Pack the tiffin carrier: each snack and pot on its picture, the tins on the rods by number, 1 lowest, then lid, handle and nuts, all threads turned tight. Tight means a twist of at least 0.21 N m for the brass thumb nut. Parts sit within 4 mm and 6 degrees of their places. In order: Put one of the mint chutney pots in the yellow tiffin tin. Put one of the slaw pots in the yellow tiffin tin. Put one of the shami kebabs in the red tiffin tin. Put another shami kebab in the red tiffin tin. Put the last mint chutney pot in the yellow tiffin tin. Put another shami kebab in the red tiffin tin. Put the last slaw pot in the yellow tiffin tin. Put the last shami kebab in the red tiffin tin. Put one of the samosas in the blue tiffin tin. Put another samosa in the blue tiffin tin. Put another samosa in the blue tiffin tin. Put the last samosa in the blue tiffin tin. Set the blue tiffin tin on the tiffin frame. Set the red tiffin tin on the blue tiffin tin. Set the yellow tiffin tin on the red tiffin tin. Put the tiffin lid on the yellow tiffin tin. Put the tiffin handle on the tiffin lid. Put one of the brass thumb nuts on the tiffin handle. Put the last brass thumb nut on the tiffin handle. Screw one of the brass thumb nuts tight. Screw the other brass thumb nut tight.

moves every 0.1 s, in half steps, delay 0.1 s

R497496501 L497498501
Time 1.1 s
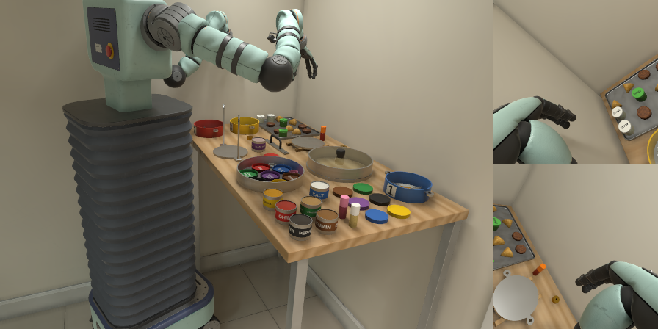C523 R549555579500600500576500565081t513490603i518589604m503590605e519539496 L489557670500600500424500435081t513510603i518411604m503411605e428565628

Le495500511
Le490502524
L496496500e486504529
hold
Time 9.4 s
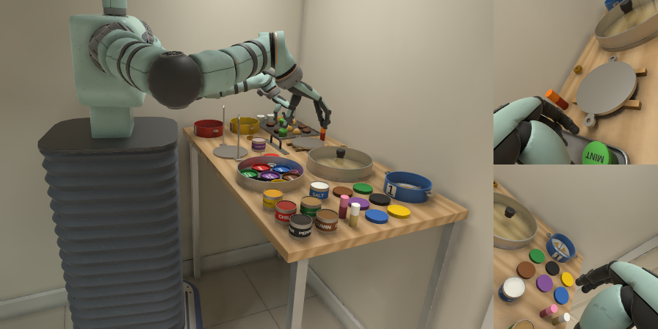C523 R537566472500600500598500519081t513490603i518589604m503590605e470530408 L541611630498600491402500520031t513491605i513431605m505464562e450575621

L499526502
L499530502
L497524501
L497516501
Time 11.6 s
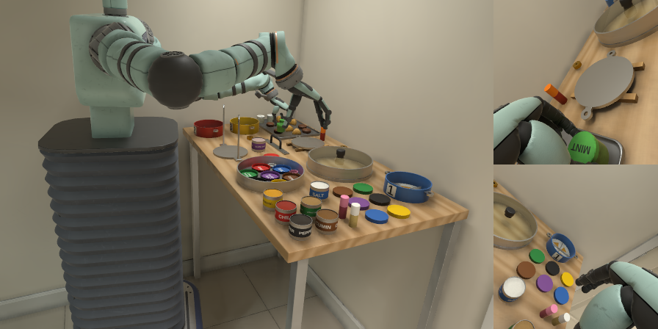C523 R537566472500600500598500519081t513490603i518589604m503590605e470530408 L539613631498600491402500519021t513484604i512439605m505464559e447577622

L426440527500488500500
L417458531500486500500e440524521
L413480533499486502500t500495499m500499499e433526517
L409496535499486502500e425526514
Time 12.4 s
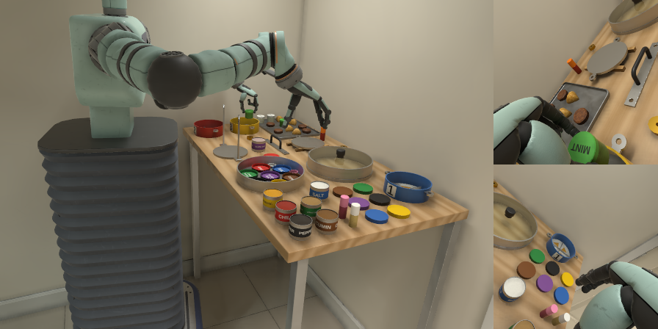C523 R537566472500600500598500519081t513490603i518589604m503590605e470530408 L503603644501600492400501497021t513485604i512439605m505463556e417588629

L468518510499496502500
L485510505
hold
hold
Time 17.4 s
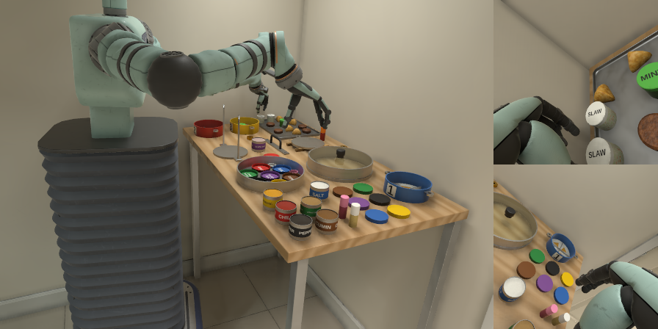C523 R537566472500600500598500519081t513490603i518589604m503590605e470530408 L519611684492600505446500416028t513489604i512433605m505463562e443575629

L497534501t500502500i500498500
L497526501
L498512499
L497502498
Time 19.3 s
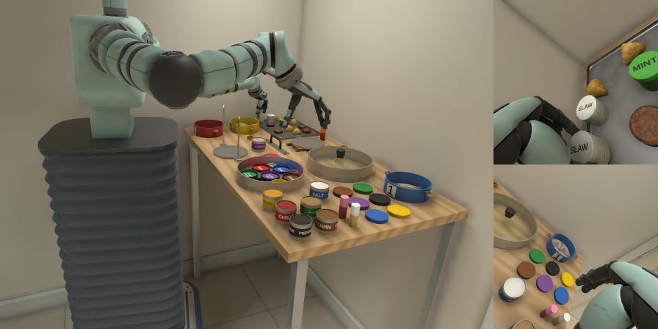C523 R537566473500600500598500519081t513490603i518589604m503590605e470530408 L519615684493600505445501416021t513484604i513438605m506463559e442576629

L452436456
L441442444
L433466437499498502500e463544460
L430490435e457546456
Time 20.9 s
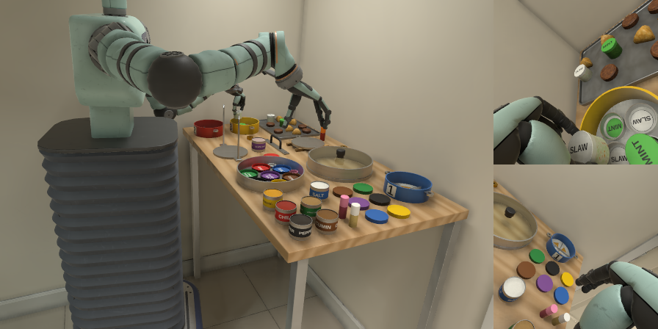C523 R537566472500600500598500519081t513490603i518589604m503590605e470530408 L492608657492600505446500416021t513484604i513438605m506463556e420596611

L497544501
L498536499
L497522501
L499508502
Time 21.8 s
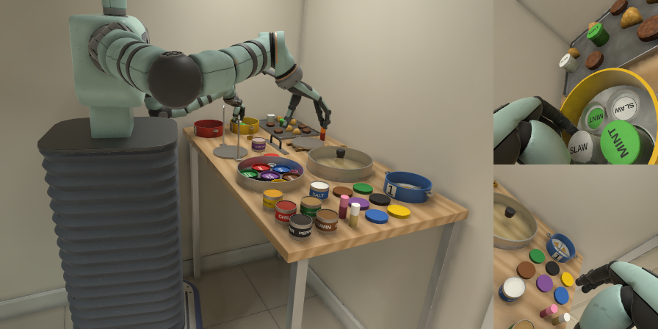C523 R537566472500600500598500519081t513490603i518589604m503590605e470530408 L492619657493600504445499416021t513484604i512438605m506463556e416597611

Lt500501500i500499500
Lt500502500i500498500
Lt500502500i500498500
Lt500503500i500497500
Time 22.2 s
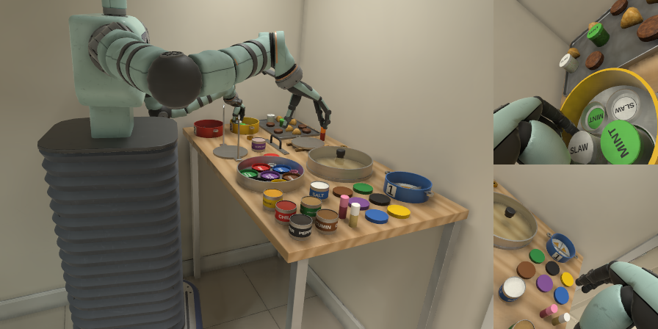C523 R537566472500600500598500519081t513490603i518589604m503590605e470530408 L492619657493600504445499416023t513486605i512436606m506463556e416597611

Li500497500
Lm500500503
L498498499m500500504
Lm500500505
L497488501
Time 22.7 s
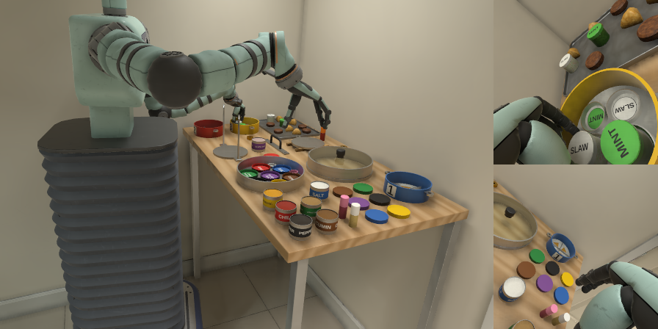C523 R537566472500600500598500519081t513490603i518589604m503590605e470530408 L492619657493600504445499416027t513488605i512433606m506463559e416597611

L497470501
L503456499502502501500m500500501
L508450498502508501500e522492509
L518454495502516504500e523490517
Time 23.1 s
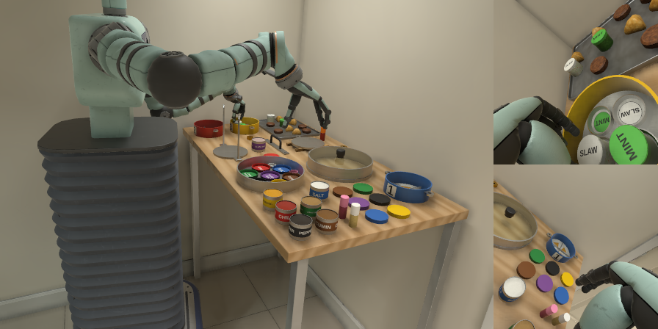C523 R537566472500600500598500519081t513490603i518589604m503590605e470530408 L493614657493600505445500417028t513488605i512433606m506463562e418597611

L529466492506524506500
L537476490506532506500
L541478488506536506500
L541478488508536505500
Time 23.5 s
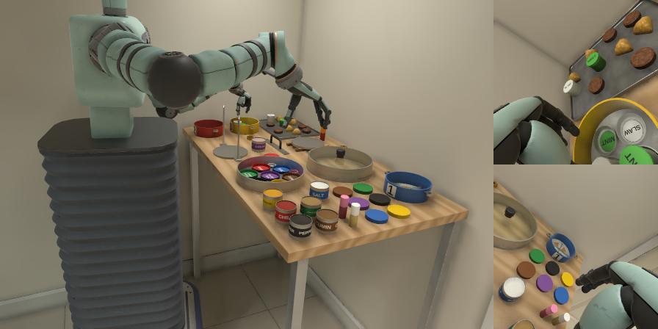C523 R537566472500600500598500519081t513490603i518589604m503590605e470530408 L499606655490599509431500428028t513488605i512433606m506463562e423594615

L540480489508536505500
L541484488507536504500
L541490488507536504500
L541494488508536503500
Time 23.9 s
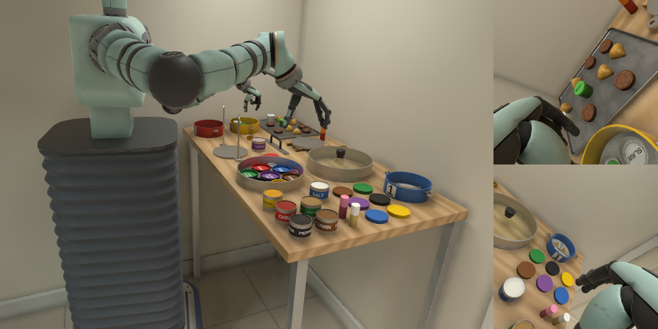C523 R537566472500600500598500519081t513490603i518589604m503590605e470530408 L508603653489598519414500450028t513488605i512433606m506463562e427590620

L540496489509536501500
L540496489509536501500
L538500488509536501500
L538508488509536501500
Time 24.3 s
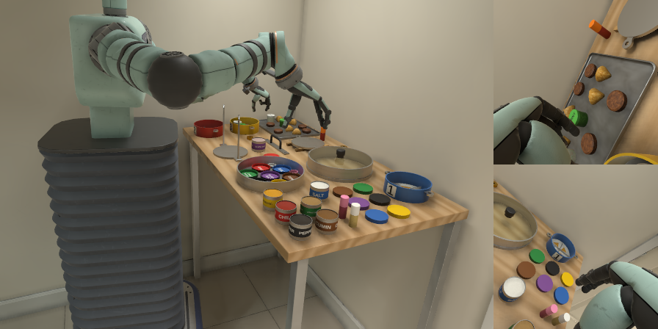C523 R537566472500600500598500519081t513490603i518589604m503590605e470530408 L518602650493596528403500475028t513488605i512433606m506463562e430586626

L538518488510536499500
L539528487510536499500
L538532488510536499500
L538534488509536496500
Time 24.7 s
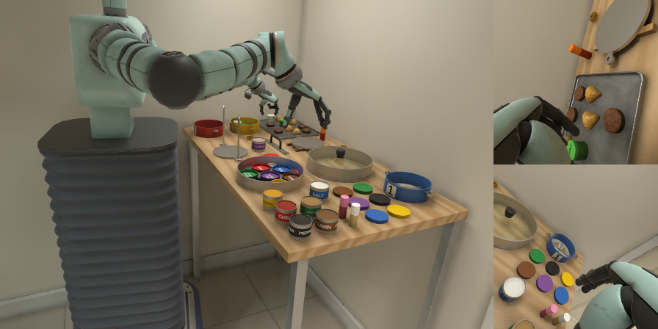C523 R537566472500600500598500519081t513490603i518589604m503590605e470530408 L526605648500593536400500500028t513488605i512433606m506463562e433582629

L535532489508534495500
L529526492507528497500
L520516494504520498500
L509508496503512499500
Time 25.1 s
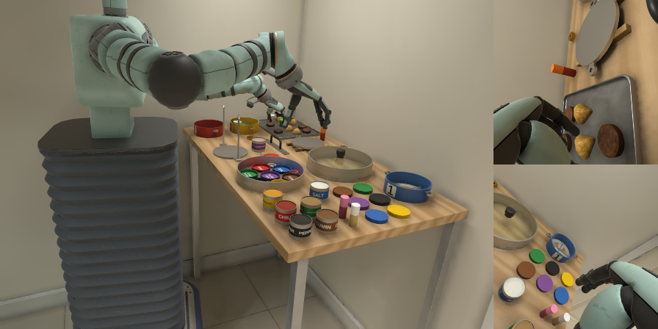C523 R537566472500600500598500519081t513490603i518589604m503590605e470530408 L536614646512590541404500528028t513488605i512433606m506463562e437579630

L501500498501504498500
hold
hold
hold
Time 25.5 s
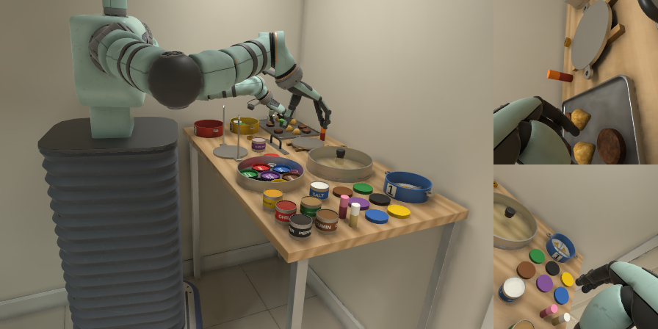C523 R537566472500600500598500519081t513490603i518589604m503590605e470530408 L538615646515590541405500533028t513488605i512433606m506463562e437579630

Le505504489
L498498499e509516470
Le513524456
Le515524450
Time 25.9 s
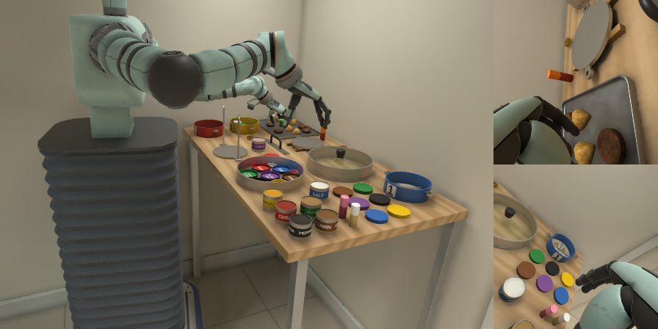C523 R537566472500600500598500519081t513490603i518589604m503590605e470530408 L538615645515590541405501533028t513488605i512433606m506463562e438580627

Le515518453
L497498501
hold
hold
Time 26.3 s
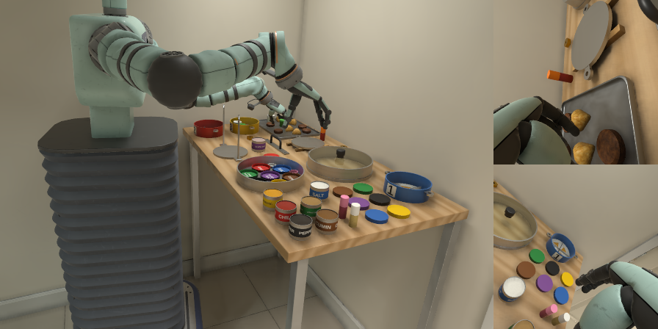C523 R537566472500600500598500519081t513490603i518589604m503590605e470530408 L538615645515590541405501533028t513488605i512433606m506463562e440584619

L497506501t500501500i501499500
L496516502t500503500i501497500
L496526502502500501500
L497530501i500498500
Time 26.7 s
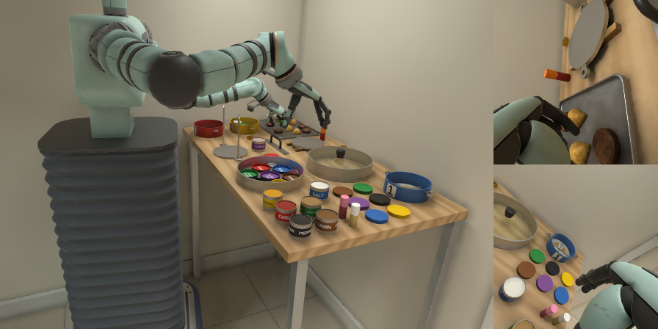C523 R537566472500600500598500519081t513490603i518589604m503590605e470530408 L537617646515590541405501533029t513489605i513432606m506463562e440584618

L497524501
L497514501
hold
hold
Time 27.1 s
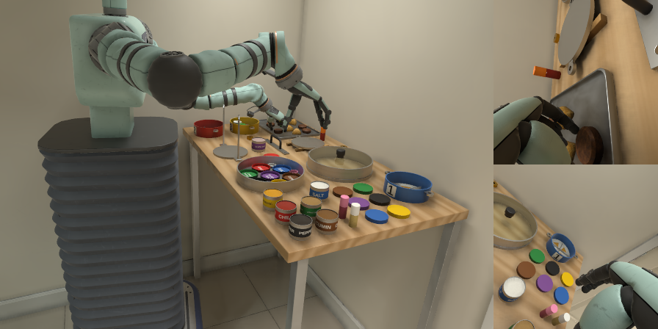C523 R537566472500600500598500519081t513490603i518589604m503590605e470530408 L537623646514590542405500532032t513491605i513430606m506463562e439585618

L498498499
hold
Lt500497500i500502500
L497496501t500495500i500504500
Lt500495500i500504500
Lt500495500i500505500
Lt500496500i500505500
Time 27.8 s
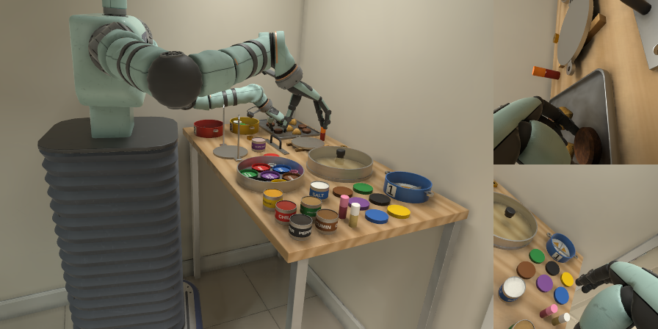C523 R537566472500600500598500519081t513490603i518589604m503590605e470530408 L537623646514590542405500532026t513487605i513433606m506463562e439585618

Lt500496500i500506500
Lt500499500i500502500
Lt500495499i500505499m500500499
L497494501m500500497
L496482500t500493499i500507499
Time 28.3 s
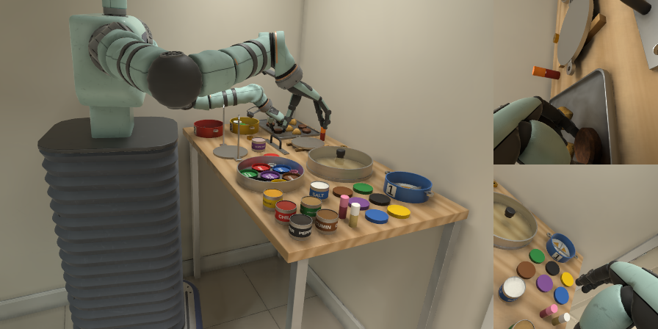C523 R537566472500600500598500519081t513490603i518589604m503590605e470530408 L537623646514590542405500532022t513485605i513437606m506463562e439585618

L490466501i501506499m500500497
L470448502m500500497
L446434504e466518505
L429432505m500500498e456522506
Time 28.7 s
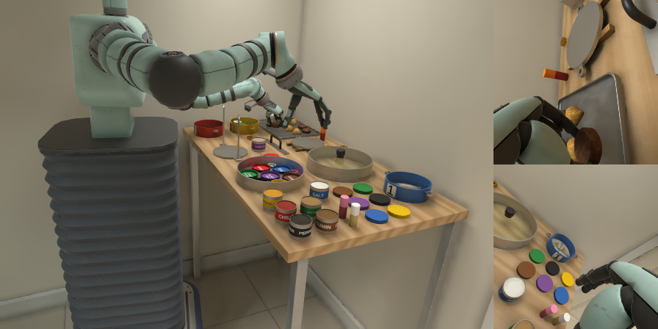C523 R537566472500600500598500519081t513490603i518589604m503590605e470530408 L533615646514590542405500533021t513485604i513438605m506463558e437586619

L420438504e450520509
L410458505e439520507
L402478505499500502500e427522504
L397490506e419520501
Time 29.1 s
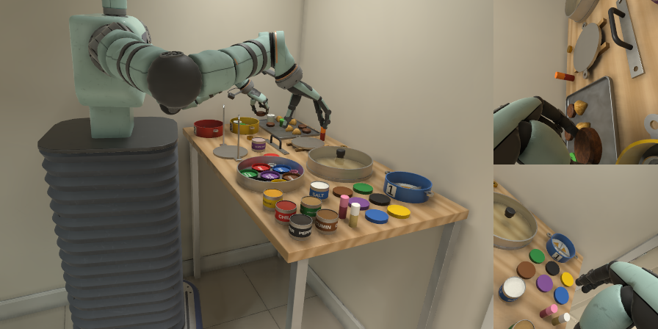C523 R537566472500600500598500519081t513490603i518589604m503590605e470530408 L515604647515590542405500533021t513485604i513438605m506463556e425591620

L394496507e413518500
L394498507e409512497
L395502505e409508495
L398508504e406504488
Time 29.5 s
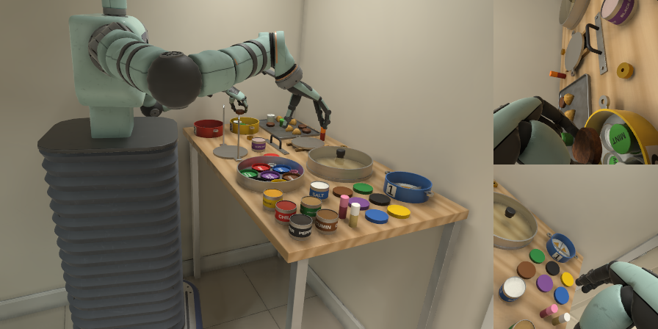C523 R537566472500600500598500519081t513490603i518589604m503590605e470530408 L492603648515590542406500533021t513485604i513438605m506463556e405595620

L400514506e405500483
L404520506e407496475
L417526504e420494469
L441524503e444494472
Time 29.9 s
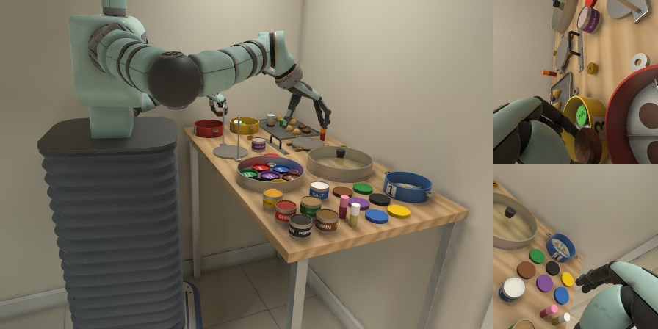C523 R537566472500600500598500519081t513490603i518589604m503590605e470530408 L471607648514590542406500533021t513485604i513438605m506463556e384595616

L464518501e467496481
L483510501e485498490
Le497500498
hold
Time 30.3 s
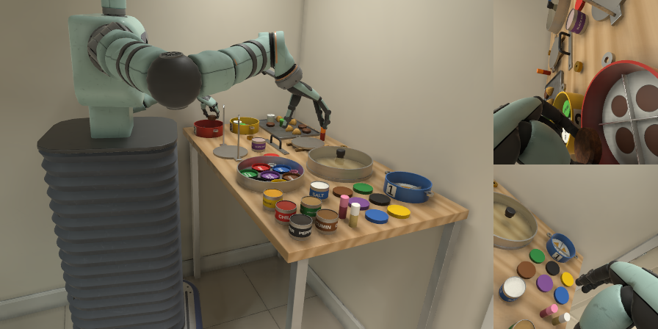C523 R537566472500600500598500519081t513490603i518589604m503590605e470530408 L464611649514590541405500533021t513485604i513438605m506463556e375594611

hold
L498514499
L498532499498502499500
L498540499
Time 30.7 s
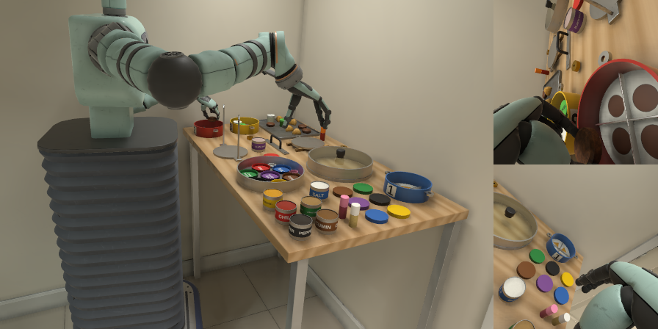C523 R537566472500600500598500519081t513490603i518589604m503590605e470530408 L464614649514590541406500533021t513485604i513438605m506463556e375594610

L498542499500500500500e503510473
L498534499
L498522499
L498510499
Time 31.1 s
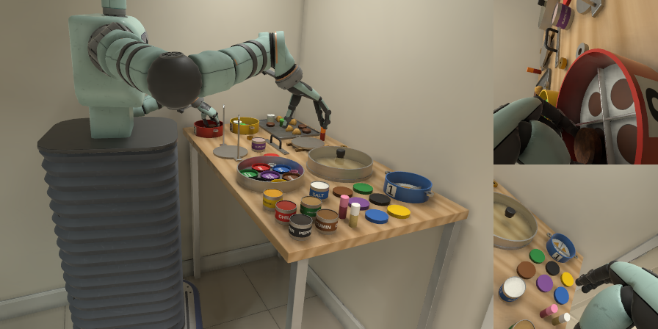C523 R537566472500600500598500519081t513490603i518589604m503590605e470530408 L465622648514590541406500533021t513485604i513438605m506463556e375596606

hold
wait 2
Lt501497500i500503500
Lt500499500i500501500
Lt500501500i500499500
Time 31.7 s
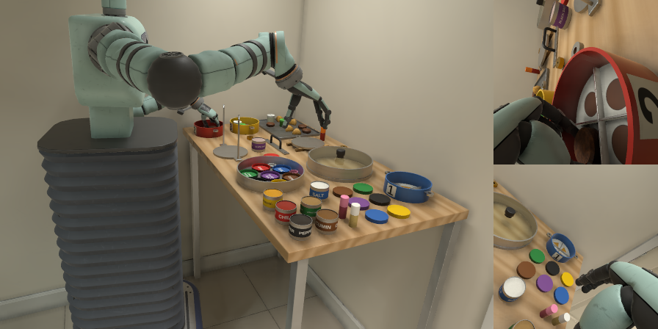C523 R537566472500600500598500519081t513490603i518589604m503590605e470530408 L465623648514590541406500533022t513485605i513438605m506463556e375596605

R497496501 Lt500502500i500498500
Lt500502500i500498500
Lt500503500i500497500
Lt500502500m500500501
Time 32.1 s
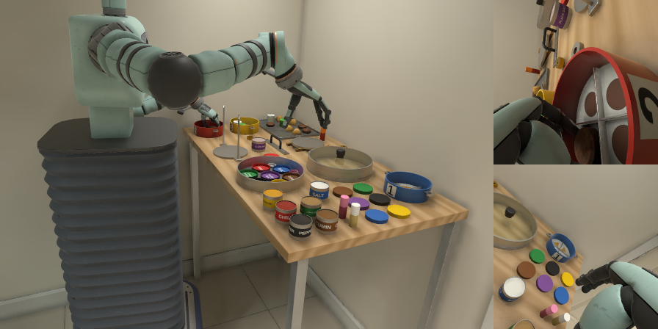C523 R537566472500600500598500519081t513490603i518589604m503590605e470530408 L465623648514590541406500533024t513486605i513436605m506463556e375596605

Lm500500503
Lm500500505
hold
L497488501m500500503
L497474501
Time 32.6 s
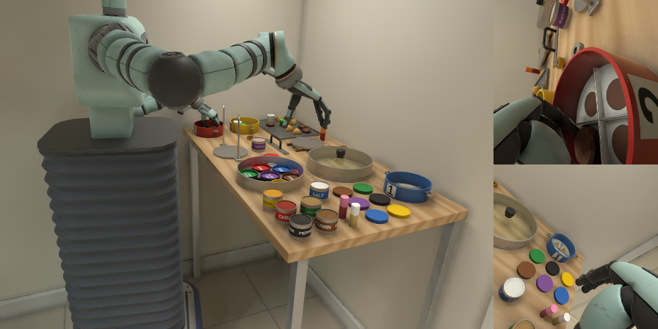C523 R537566472500600500598500519081t513490603i518589604m503590605e470530408 L465623648514590541406500533027t513488605i513433605m506463560e375596605

L500454500
L503434499498498499500
L513434506496492500500e525496535
L532450513492486502500e551502535
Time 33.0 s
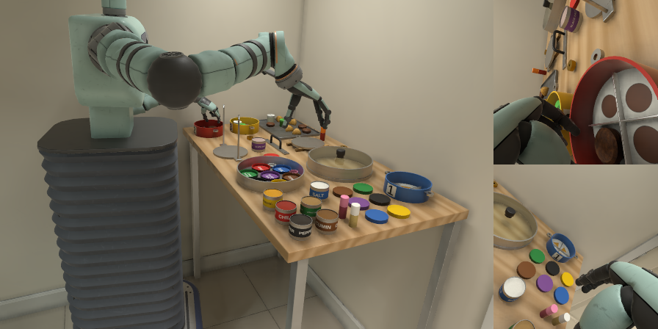C523 R537566472500600500598500519081t513490603i518589604m503590605e470530408 L465614648514590541405500533027t513488605i513433605m506463562e375595610

L549464516488478504500e569504536
L561468519483472504500e584502536
L566472523482470503500e591500529
L566480523483470501500
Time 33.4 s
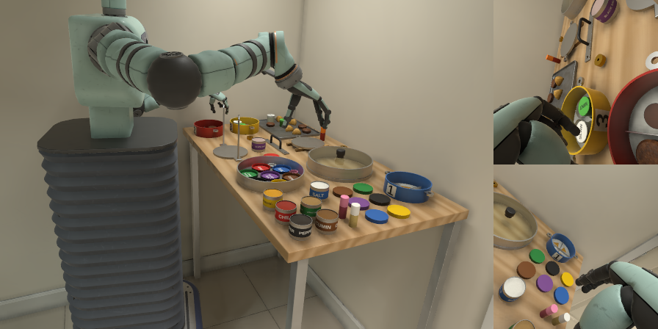C523 R537566472500600500598500519081t513490603i518589604m503590605e470530408 L475605652506594533401500517027t513488605i513433605m506463562e390595618

L564486522484470499500
L564490522484470499500
L564494522482470498500
L564496522483470497500
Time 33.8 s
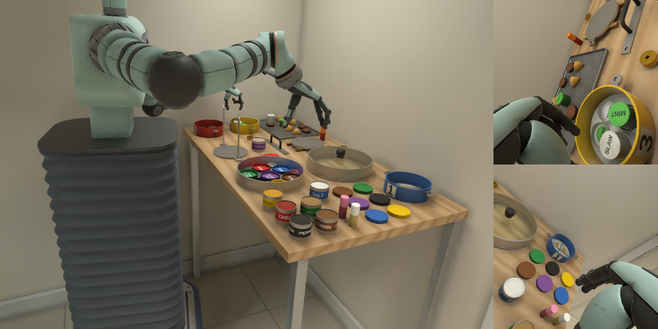C523 R537566472500600500598500519081t513490603i518589604m503590605e470530408 L490603656499598521400500494027t513488605i513433605m506463562e409594622

L563498523483470497500
L563498523484470495500
L563500523484470492500
L564502522484470492500
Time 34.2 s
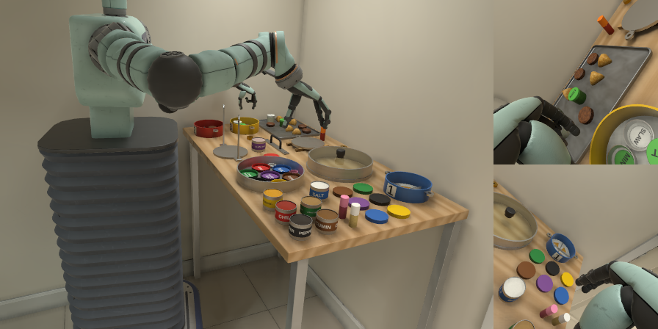C523 R537566473500600500598500519081t513490603i518589604m503590605e470530408 L504603661497600507404499471027t513488605i513433605m506463562e424590623

L563510520485468490500
L562520522485468490500
L560528521488472490500
L555534521489474491500
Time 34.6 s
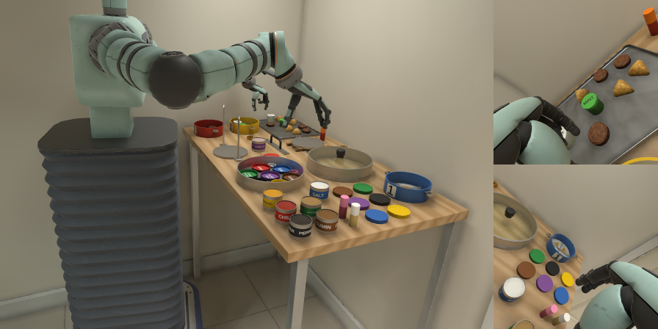C523 R537566472500600500598500519081t513490603i518589604m503590605e470530408 L519605666503600493414499449027t513488605i513433605m506463562e437584623

L544534516491478492500
L529526511495484492500
L516516505499490494500
L503506502499496497500
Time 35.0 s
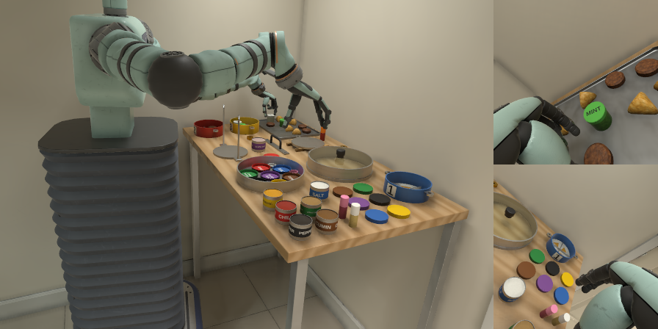C523 R537566473500600500598500519081t513490603i518589604m503590605e470530408 L530612669510599487424499436028t513488605i513433605m506463562e444579623

hold
hold
hold
L498510499t500503500i500497500
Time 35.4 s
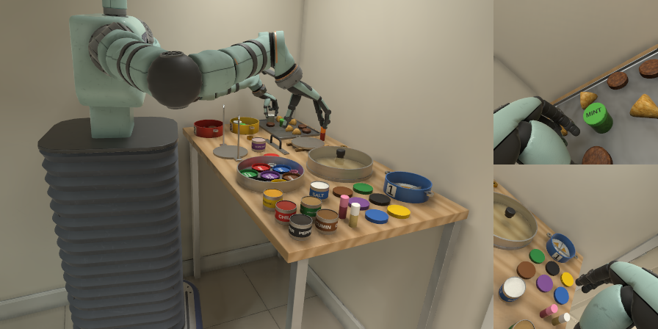C523 R537566472500600500598500519081t513490603i518589604m503590605e470530408 L531613670511599487425500434028t513488605i513433605m506463562e445578623

L498524499
L498532499
L498536499
L497530501
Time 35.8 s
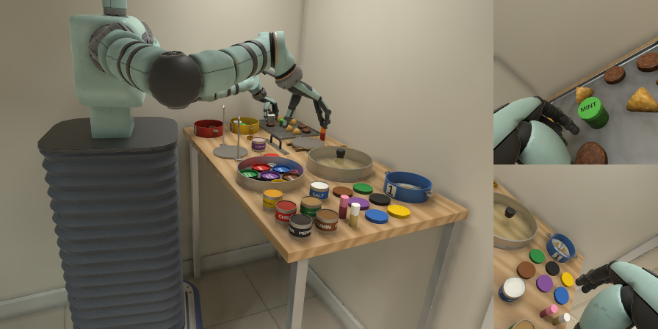C523 R537566472500600500598500519081t513490603i518589604m503590605e470530408 L531618670511599487425500434031t513491605i513431605m506463562e444579623

L497518501
L497506501
hold
hold
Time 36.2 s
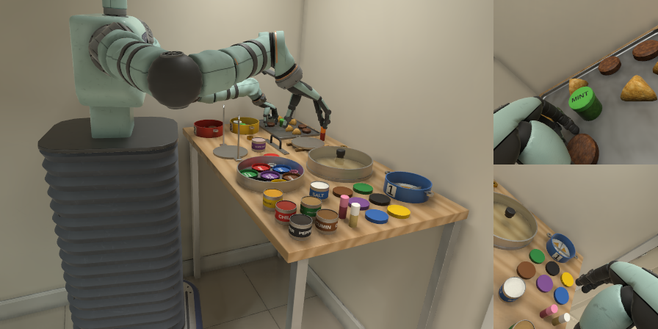C523 R537566473500600500598500519081t513490603i518589604m503590605e470530408 L531623670511599487425500434032t512491605i513430605m506463562e444579623

Lt500497500i500502500
Lt500494500i500505500
hold
Lt500495500i500505500
Lt500496500i500505500
Lt500496500i500505500
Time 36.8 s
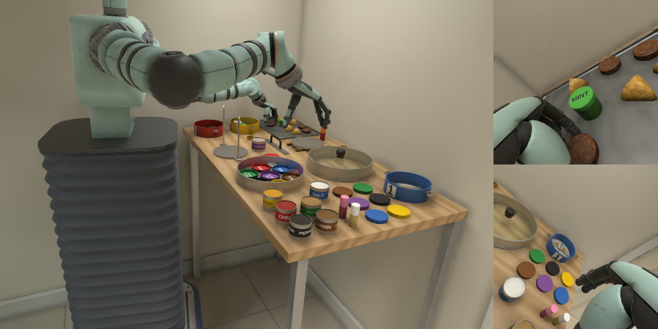C523 R537566472500600500598500519081t513490603i518589604m503590605e470530408 L531623670511599487425500434024t513486605i513435606m506463562e444579623

Lt500498499i500503499
Lt501495499i501505499m500500498
L498494499m500500497
L498482499t500494499i500505499
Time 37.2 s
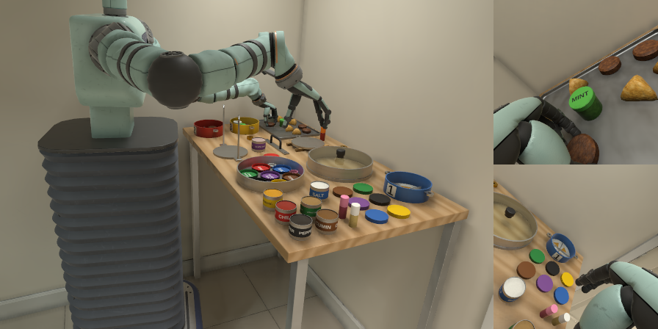C523 R537566472500600500598500519081t513490603i518589604m503590605e470530408 L531623670511599487425500434022t513485604i513437605m506463561e444579623

L497466498m500500497
L489446495500498500500
L477434488500496500500i501505500m500500497
L455436474500490500500
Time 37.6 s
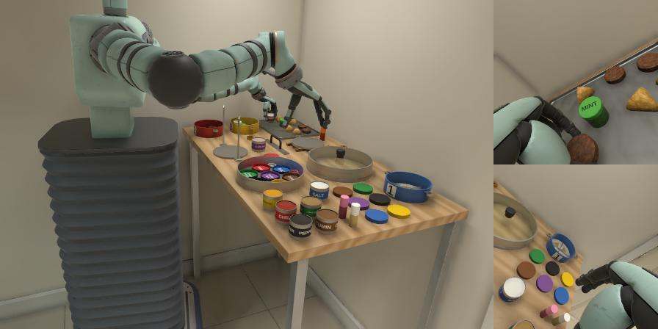C523 R537566473500600500598500519081t513490603i518589604m503590605e470530408 L529615669512599487425500433021t513484604i512437605m506463558e444580623

L432444465500484500500
L419460456500480500500
L411474454500478500500
L408486451499478502500e434542466
